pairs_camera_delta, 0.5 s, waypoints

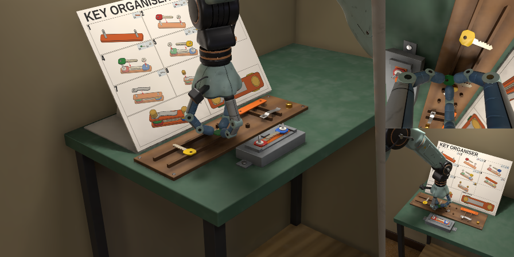R 52 9 1073, 6 90 43, -55 -33 77, 20, tips 0 -19 132, 15 8 133, -15 8 133. Base. Camera 495, -6 -90 -43

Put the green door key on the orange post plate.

position x=+24 y=-21 z=-30 rotation rx=+1.7 ry=+26.3 rz=+13.0 grip=-15 thumb thumb_x=+0 thumb_y=+2 thumb_z=-1 index index_x=-4 index_y=-2 index_z=-2 middle middle_x=+4 middle_y=-2 middle_z=-3 | base forward=+0 left=+0 turn_left=+0.0
